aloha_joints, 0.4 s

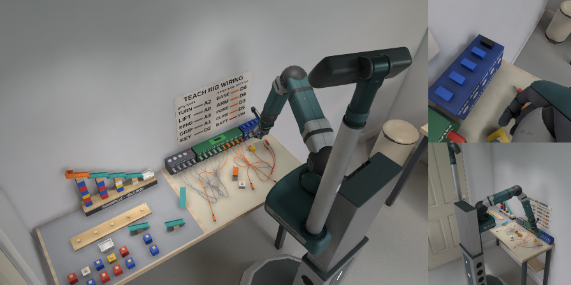R joints 25 64 96 2 80, 581 -202 74, 39 48 -79, -5 -85 -53, 12, tips 17 28 106, 18 66 108, 6 43 70. Torso joints 796. Base. Camera -348 838 1449, 53 -45 -71, -63 -77 1
[0.435, 1.115, 1.677, 0.038, 1.403, 0.12, 0.017, 0.028, 0.106, 0.018, 0.066, 0.108, 0.006, 0.043, 0.070, 0.796, 0.000, 0.000, 0.000]

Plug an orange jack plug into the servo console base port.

[0.520, 1.096, 1.782, -0.205, 0.941, 0.16, 0.017, 0.024, 0.107, 0.017, 0.068, 0.108, 0.006, 0.044, 0.074, 0.796, 0.000, 0.000, 0.000]
